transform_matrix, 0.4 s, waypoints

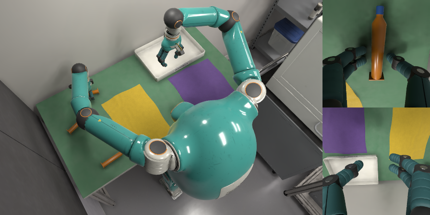R 364 -65 337, 0 0 -100, 0 100 0, 49, tips 0 -34 145, 12 33 147, -12 33 147. L 614 296 17, 5 1 -100, 96 -28 5, 37, tips 0 28 145, 12 -26 146, -12 -26 145. Base. Camera -161 372 1201, 36 -27 -89, -57 -82 2
right matrix: -1.000 -0.001 -0.003 0.364 -0.001 1.000 -0.001 -0.065 0.003 -0.001 -1.000 0.337; gripper: 0.049; thumb: 0.000 -0.034 0.145; index: 0.012 0.033 0.147; middle: -0.012 0.033 0.147
left matrix: 0.282 0.958 0.053 0.614 0.959 -0.283 0.008 0.296 0.023 0.049 -0.999 0.017; gripper: 0.037; thumb: 0.000 0.028 0.145; index: 0.012 -0.026 0.146; middle: -0.012 -0.026 0.145
base: 0.000 0.000 0.000

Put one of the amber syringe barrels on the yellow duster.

right matrix: -1.000 -0.001 -0.002 0.366 -0.001 1.000 -0.002 -0.064 0.002 -0.002 -1.000 0.338; gripper: 0.050; thumb: 0.000 -0.034 0.146
left matrix: 0.282 0.957 0.063 0.615 0.959 -0.283 0.007 0.296 0.025 0.058 -0.998 0.012; gripper: 0.029; thumb: 0.000 0.023 0.145; index: 0.012 -0.023 0.147; middle: -0.012 -0.023 0.147
